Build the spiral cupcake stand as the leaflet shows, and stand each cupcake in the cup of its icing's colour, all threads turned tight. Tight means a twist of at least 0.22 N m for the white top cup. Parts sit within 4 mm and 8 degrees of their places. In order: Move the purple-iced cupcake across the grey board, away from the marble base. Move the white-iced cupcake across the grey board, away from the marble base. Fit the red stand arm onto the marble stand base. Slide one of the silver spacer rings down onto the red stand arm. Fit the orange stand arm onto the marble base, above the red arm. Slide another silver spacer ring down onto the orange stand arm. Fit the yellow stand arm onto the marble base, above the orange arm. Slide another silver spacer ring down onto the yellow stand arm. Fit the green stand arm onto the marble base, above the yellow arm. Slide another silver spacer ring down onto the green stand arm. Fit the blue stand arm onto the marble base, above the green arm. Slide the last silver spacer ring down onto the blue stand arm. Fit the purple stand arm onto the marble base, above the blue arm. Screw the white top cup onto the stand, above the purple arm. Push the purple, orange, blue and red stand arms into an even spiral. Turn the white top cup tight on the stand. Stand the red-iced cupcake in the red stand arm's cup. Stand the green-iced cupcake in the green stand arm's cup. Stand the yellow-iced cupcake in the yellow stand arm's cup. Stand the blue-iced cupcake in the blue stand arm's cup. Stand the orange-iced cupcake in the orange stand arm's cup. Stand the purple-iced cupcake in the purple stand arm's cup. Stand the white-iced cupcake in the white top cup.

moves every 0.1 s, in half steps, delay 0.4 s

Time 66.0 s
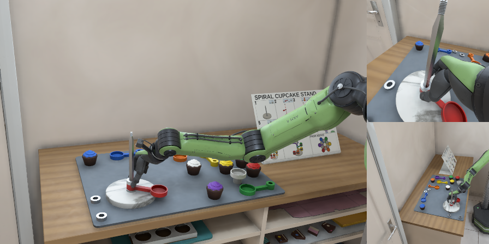C519 R465654526459591489474500596033t515514624i515579626m507544569r490541562e563619525

R511496504502504500500
R532490514502512502500
R550486528504520503500
R559484540506528501500
R562486549506534499500
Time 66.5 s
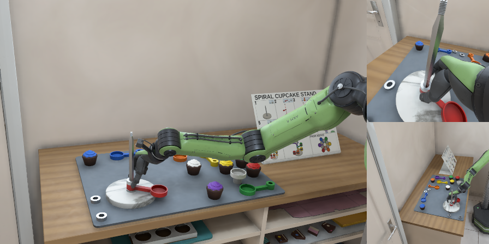C519 R466653527459591490476500597034t515513624i515580626m506544574r490540566e564619525

R560490559508536500500
R556494566510538502500
R554498570512536502500
R546500566512530502500
R538504556509524504500
